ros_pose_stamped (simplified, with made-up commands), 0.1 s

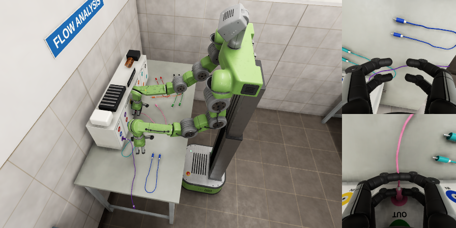R 624 -36 51, 12 0 -99, 0 100 0, 0, tips 19 -4 128, 18 4 129, -18 11 128, -18 -11 128. L 483 315 139, 0 0 -100, -24 97 0, 26, tips 18 21 130, 18 -21 131, -18 -21 131, -18 21 130. Base. Camera 182 906 1284, 11 -62 -78, -98 -18 0
right_pose: {position: {x: 0.6237, y: -0.0358, z: 0.0512}, orientation: {x: -0.001, y: 0.998, z: -0.001, w: 0.061}}
right_gripper: {position: 0.0000}
right_thumb: {thumb_x: 0.0186, thumb_y: -0.0042, thumb_z: 0.1284}
right_index: {index_x: 0.0184, index_y: 0.0045, index_z: 0.1292}
right_middle: {middle_x: -0.0184, middle_y: 0.0108, middle_z: 0.1283}
right_ring: {ring_x: -0.0184, ring_y: -0.0112, ring_z: 0.1283}
left_pose: {position: {x: 0.4831, y: 0.3150, z: 0.1388}, orientation: {x: -0.122, y: 0.993, z: -0.001, w: 0.001}}
left_gripper: {position: 0.0258}
left_thumb: {thumb_x: 0.0183, thumb_y: 0.0210, thumb_z: 0.1304}
left_index: {index_x: 0.0184, index_y: -0.0208, index_z: 0.1307}
left_middle: {middle_x: -0.0184, middle_y: -0.0208, middle_z: 0.1305}
left_ring: {ring_x: -0.0184, ring_y: 0.0209, ring_z: 0.1304}
base: {forward: 0.0000, left: 0.0000, turn_left: 0.000}

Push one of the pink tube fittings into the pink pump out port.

right_pose: {position: {x: 0.6351, y: -0.0364, z: 0.0560}, orientation: {x: -0.004, y: 0.998, z: -0.001, w: 0.067}}
right_thumb: {thumb_x: 0.0183, thumb_y: 0.0184, thumb_z: 0.1076}
right_index: {index_x: 0.0184, index_y: -0.0301, index_z: 0.0929}
right_middle: {middle_x: -0.0184, middle_y: -0.0252, middle_z: 0.0953}
right_ring: {ring_x: -0.0184, ring_y: 0.0238, ring_z: 0.0966}
left_pose: {position: {x: 0.4849, y: 0.3151, z: 0.1376}, orientation: {x: -0.122, y: 0.993, z: -0.001, w: -0.001}}
left_gripper: {position: 0.0256}
left_thumb: {thumb_x: 0.0183, thumb_y: 0.0206, thumb_z: 0.1297}
left_index: {index_x: 0.0184, index_y: -0.0206, index_z: 0.1308}
left_middle: {middle_x: -0.0184, middle_y: -0.0210, middle_z: 0.1307}
left_ring: {ring_x: -0.0184, ring_y: 0.0209, ring_z: 0.1307}
